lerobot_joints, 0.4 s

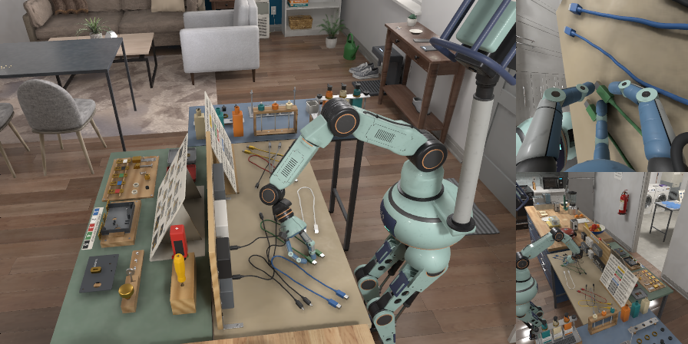R joints -6 50 90 43 68 32, 429 205 879, -42 60 -68, 39 -56 -73, 25, tips 0 -21 147, 18 9 146, -18 10 146. Torso joints 293. Base. Camera 706 1237 1965, -9 -82 -57, -99 12 -2
{"j1.pos": -5.6, "j2.pos": 49.7, "j3.pos": 89.7, "j4.pos": 42.5, "j5.pos": 68.3, "j6.pos": 31.8, "grip.pos": 18, "thumb_x.pos": 0.0, "thumb_y.pos": -21.0, "thumb_z.pos": 146.6, "index_x.pos": 18.0, "index_y.pos": 9.5, "index_z.pos": 146.1, "middle_x.pos": -18.0, "middle_y.pos": 9.7, "middle_z.pos": 145.8, "t1.pos": 293.2, "forward.pos": 0.0, "left.pos": 0.0, "turn_left.pos": 0.0}

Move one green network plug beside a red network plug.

{"j1.pos": -5.7, "j2.pos": 50.1, "j3.pos": 89.6, "j4.pos": 42.6, "j5.pos": 68.0, "j6.pos": 31.7, "grip.pos": 13, "thumb_x.pos": 0.0, "thumb_y.pos": -16.0, "thumb_z.pos": 146.6, "index_x.pos": 14.8, "index_y.pos": 8.2, "index_z.pos": 146.7, "middle_x.pos": -15.0, "middle_y.pos": 9.2, "middle_z.pos": 146.5, "t1.pos": 293.1, "forward.pos": 0.0, "left.pos": 0.0, "turn_left.pos": 0.0}
